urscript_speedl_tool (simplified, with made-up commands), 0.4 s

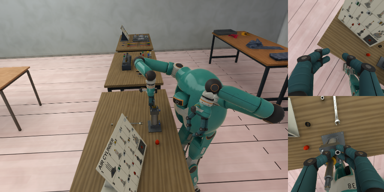R 25 744 1135, -1 100 1, 12 -1 99, 2, tips 0 -9 145, 12 8 146, -12 10 146. L 214 604 676, -36 91 -23, -51 2 86, 30, tips 0 24 146, 12 -23 147, -12 -23 147. Base. Camera 940, -2 51 86, 100 3 0

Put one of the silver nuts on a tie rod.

right: speedl(in_tool([0.001, 0.000, 0.025, 0.00, 0.00, 0.00]), a=5)
right: rq_move(255)
right: set_thumb([0.000, 0.000, 0.000])
right: set_index([0.000, 0.000, 0.000])
right: set_middle([0.000, 0.000, 0.000])
left: speedl(in_tool([0.000, 0.000, 0.000, 0.00, 0.00, 0.00]), a=5)
left: rq_move(194)
left: set_thumb([0.000, 0.000, 0.000])
left: set_index([0.000, 0.000, 0.000])
left: set_middle([0.000, 0.000, 0.000])
set_base([0.000, 0.000, 0.000])
